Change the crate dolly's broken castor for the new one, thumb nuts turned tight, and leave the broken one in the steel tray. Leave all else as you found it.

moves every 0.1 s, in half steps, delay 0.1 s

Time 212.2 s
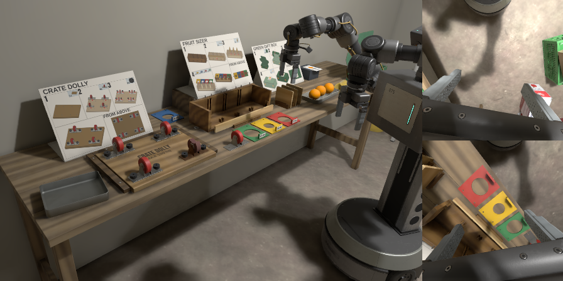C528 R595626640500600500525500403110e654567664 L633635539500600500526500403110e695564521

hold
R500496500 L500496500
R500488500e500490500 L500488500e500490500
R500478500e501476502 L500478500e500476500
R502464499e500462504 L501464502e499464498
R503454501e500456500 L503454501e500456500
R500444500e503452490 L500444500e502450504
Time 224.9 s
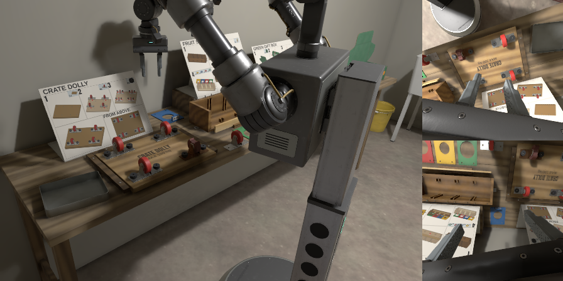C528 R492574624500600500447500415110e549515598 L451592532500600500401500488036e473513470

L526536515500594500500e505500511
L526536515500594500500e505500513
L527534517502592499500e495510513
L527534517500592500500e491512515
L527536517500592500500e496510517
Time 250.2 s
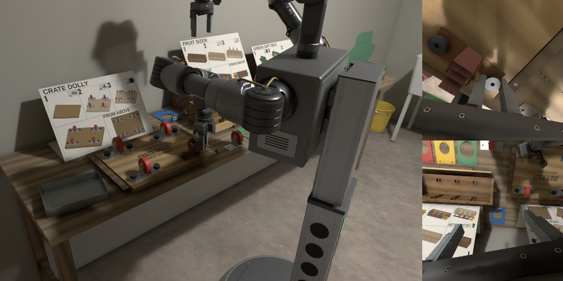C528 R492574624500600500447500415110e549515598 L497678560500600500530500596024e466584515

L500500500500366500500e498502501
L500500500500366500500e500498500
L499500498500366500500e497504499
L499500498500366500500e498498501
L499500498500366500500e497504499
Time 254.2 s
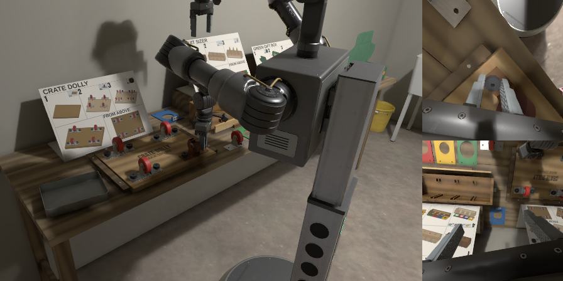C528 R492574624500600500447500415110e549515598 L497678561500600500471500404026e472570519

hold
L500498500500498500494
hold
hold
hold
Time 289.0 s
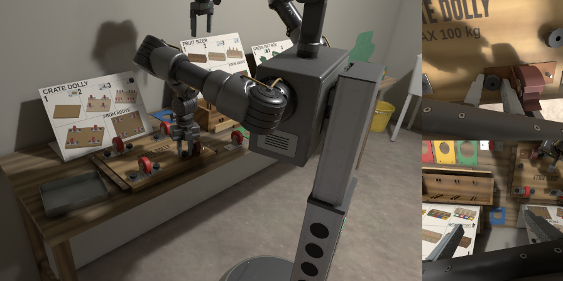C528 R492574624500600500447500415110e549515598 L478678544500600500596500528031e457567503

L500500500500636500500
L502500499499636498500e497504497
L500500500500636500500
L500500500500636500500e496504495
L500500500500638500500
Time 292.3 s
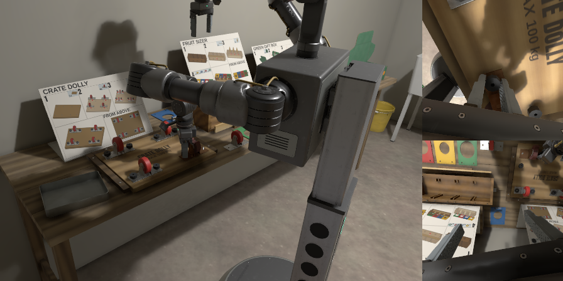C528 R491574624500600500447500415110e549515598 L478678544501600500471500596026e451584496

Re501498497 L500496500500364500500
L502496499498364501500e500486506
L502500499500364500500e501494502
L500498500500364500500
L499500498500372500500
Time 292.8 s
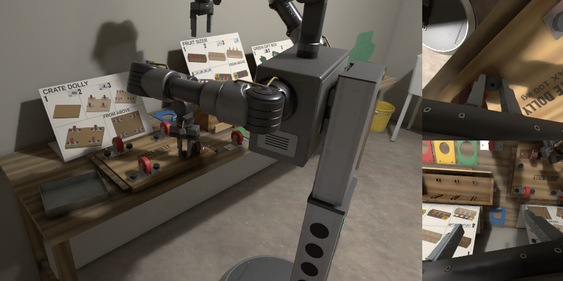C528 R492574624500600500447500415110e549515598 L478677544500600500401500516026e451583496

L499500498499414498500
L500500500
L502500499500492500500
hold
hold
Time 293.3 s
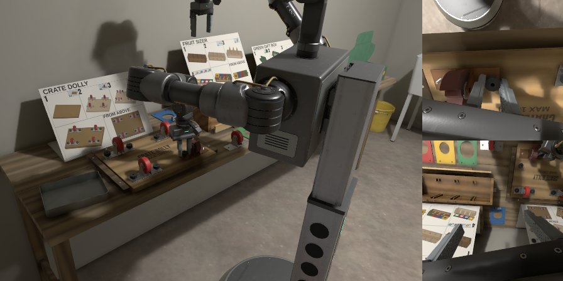C528 R492574624500600500447500415110e549515598 L478678544500600500410500456026e451586495

L500500500
L499492503e502484504
L497476503e505458507
L487470516e506450510
L468478537
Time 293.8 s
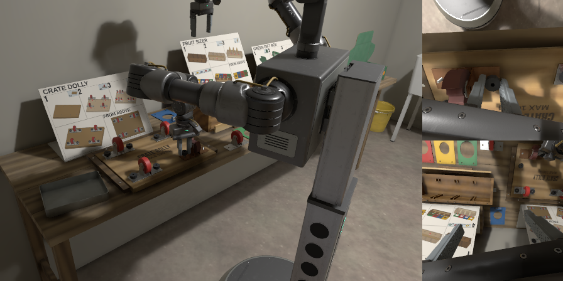C528 R491574624500600500447500415110e549515598 L478676544500600500410500456026e451583496

L454494551
L452506552
L465514540
L478524524
L491528510
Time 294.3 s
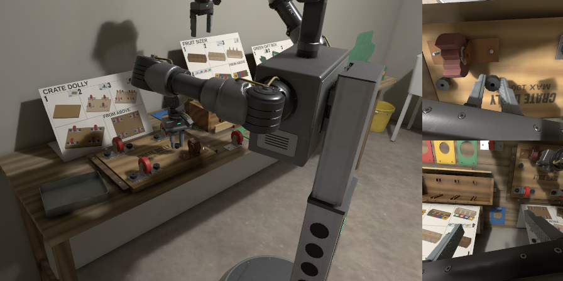C528 R491574624500600500447500415110e549515598 L469675555500600500410500456026e455581501

L497530503
L498522501500500500510
L500512500
hold
hold
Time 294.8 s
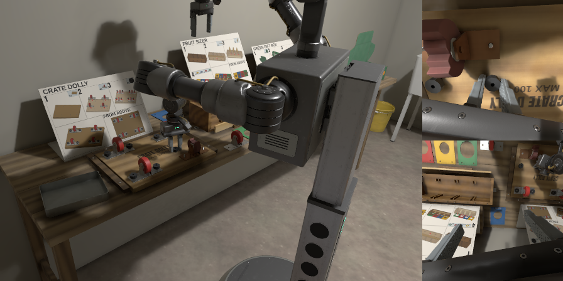C528 R492574624500600500447500415110e549515598 L468680555500600500410500456033e455584502

hold
hold
L500482500500510500500
L500464500500524500500
L498448501501558502500e502446499
L502446499500590500500e504434498
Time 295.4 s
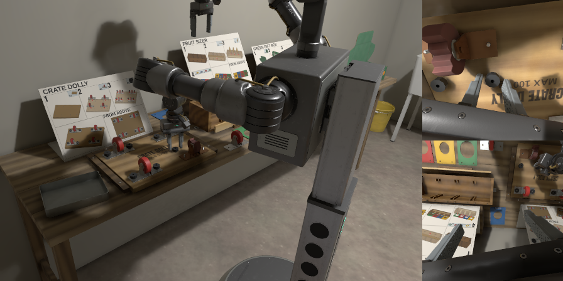C528 R491574624500600500447500415110e549515598 L468676556500600500406500466036e455582502

L500444500500612500500e509430501
L502446499500616500500e511432500
L502448499500618500500
L508452499500618500516
L518462497500620500500
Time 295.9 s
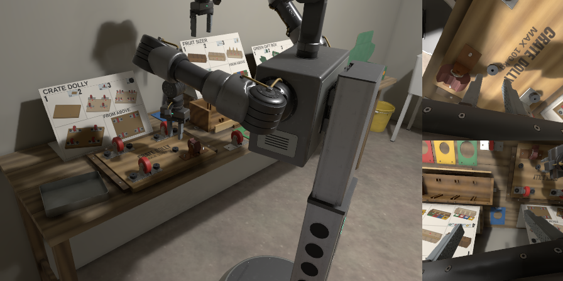C528 R492574624500600500447500415110e549515598 L468663555500600500415500553036e457566502

L526472496500620500500e520452507
L536484494498618501500e524456512
L545492493500618500500e526462515
L553498491500616500500e526468515
L553500491500616500500e527472517
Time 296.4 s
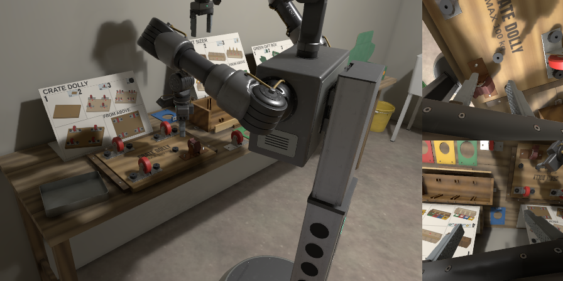C528 R492574624500600500447500415110e549515598 L476658554500600500497500600052e462555504

L552502490500612500500e527476519
L546502492500600500500e523478514
L536500494500578500500e521482513
L524500496500552500500e515488509
L512500497500528500500
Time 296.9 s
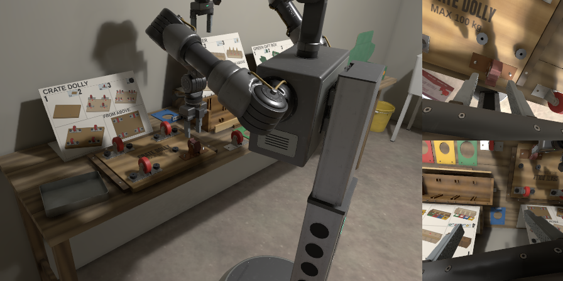C528 R492574624500600500447500415110e549515598 L487659552500600500569500572052e468549507

hold
hold
hold
L500516500
L500534500e487538505
L500554500e480562508
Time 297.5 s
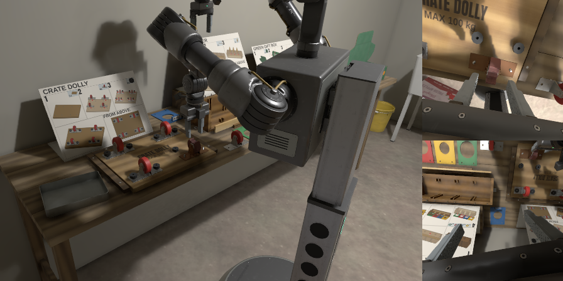C528 R492574624500600500447500415110e549515598 L487659552500600500575500566052e469549508

L498562501
L497562499499500498500
L499552498
L500540500
L502530499e495532504
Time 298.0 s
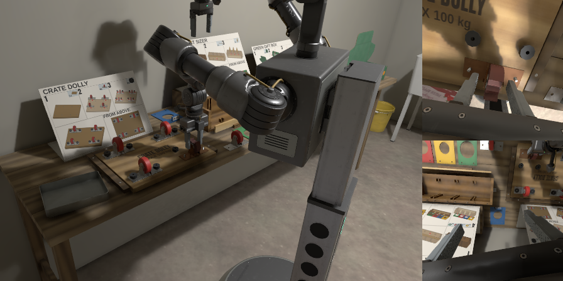C528 R491574624500600500447500415110e549515598 L487674552501600500575500566052e465564511

L500518500e493520499
Le495512498
hold
L502500499500500500460
L502498499500500500460
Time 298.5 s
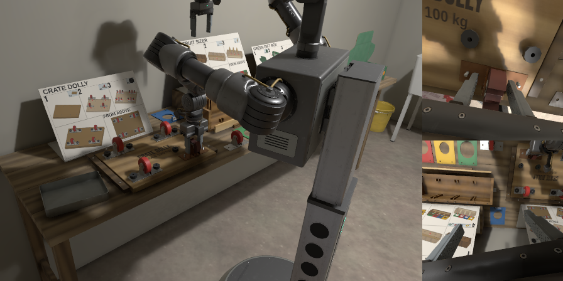C528 R491574624500600500447500415110e549515598 L487677552500600500575500566052e464567511

L502500499500500500460
L500500500500500500462
L500500500
hold
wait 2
L500488500
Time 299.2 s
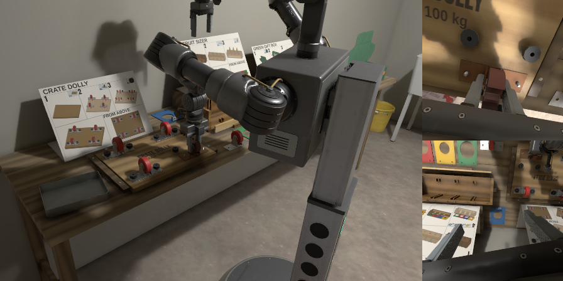C528 R492574624500600500447500415110e549515598 L487677552500600500575500567032e464567511

L500474500
L500458500
L500446500
L499422498
L493402494
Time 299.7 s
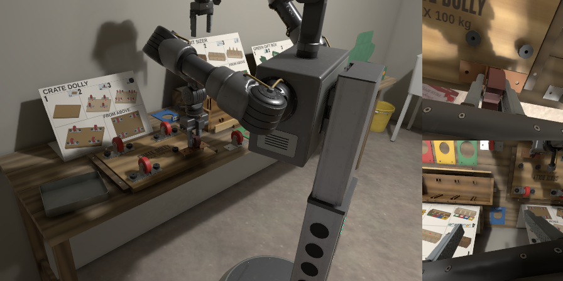C528 R492574624500600500447500415110e549515598 L487669552500600500575500566032e464562509

L469400478
L442420459500502500500e480434435
L416452442500504500500e464456424
L402482434500506500500e459478422
L398498430500506500500e454494419
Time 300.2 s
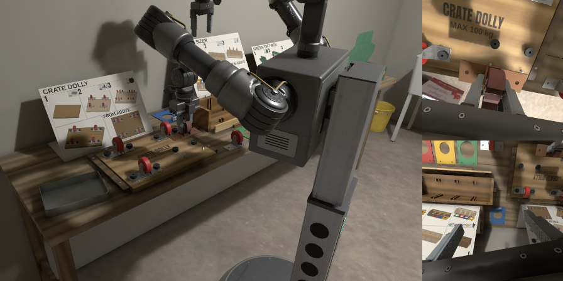C528 R492574624500600500447500415110e549515598 L476651544500600500576500565032e461546497

L398500431500506500500
L398498431500506500500e454514415
L400498431e453528411
L399498429498504501500e456534414
L397498428499506503500
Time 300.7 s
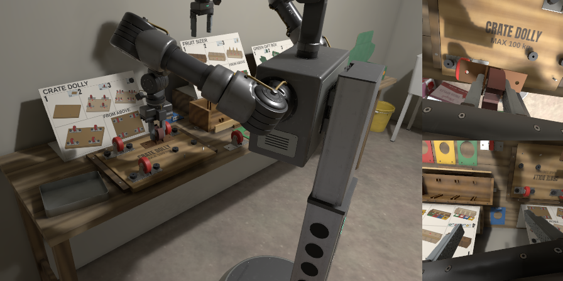C528 R492574624500600500447500415110e549515598 L451651528501600500579499562032e449548476

L398500430501506502500e473524423
L398500431501506502500e477526429
L400498431500504500500e478534431
L398498430498504501500
L400498431500504500500
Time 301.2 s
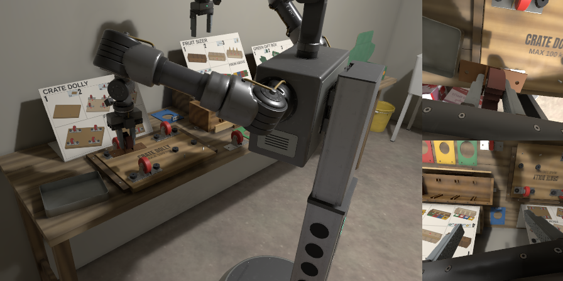C528 R492574624500600500447500415110e549515598 L427651511500600500581500558032e443555458

L401500433500506500500e491522463
L398498431501506502500e492524469
L398500430499506503500
L398500430499506503500
L404508434e493530509
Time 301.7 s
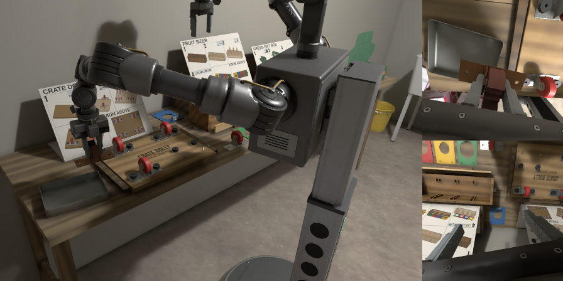C528 R492574624500600500447500415110e549515598 L402651494500600500584500554032e440560450

L420530447500506500500e491548515
L441552462500506500500e489562522
L466558480e492558516
L486548493499502503500
L498528501
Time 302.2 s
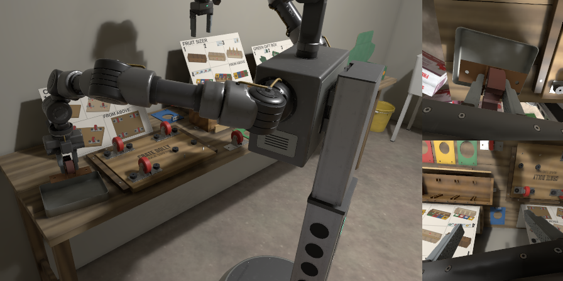C528 R491574624500600500447500415110e549515598 L387660484501600500586499551032e438571454

hold
hold
hold
hold
L500520500
L502542499
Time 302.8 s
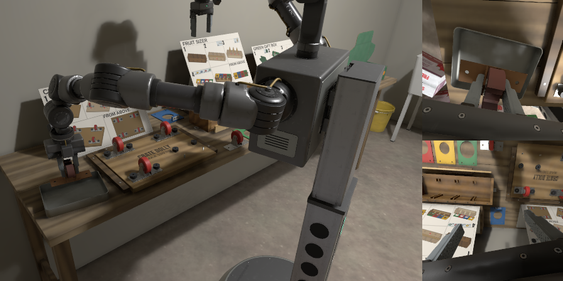C528 R491574624500600500447500415110e549515597 L387663484500600500586500551032e438574454

L502566499
L500572500e499560509
L500562500
L502546499
L500528500
